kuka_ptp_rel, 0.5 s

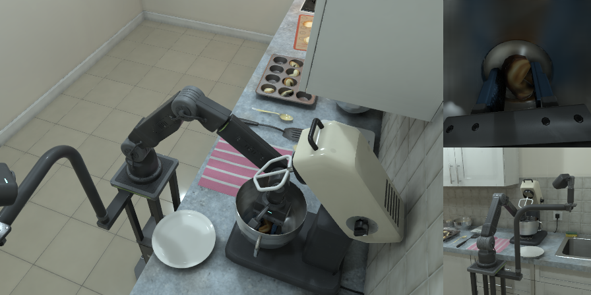R joints 0 35 90 -14 57 -76, 488 -87 63, -2 -21 -98, -99 11 0, 37. Camera 551 -638 996, -25 63 -73, 93 36 0

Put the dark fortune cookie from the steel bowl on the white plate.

PTP_REL {A1 -1.25, A2 -0.57, A3 -2.21, A4 -4.63, A5 6.61, A6 -4.05}
GRIP(34.7)
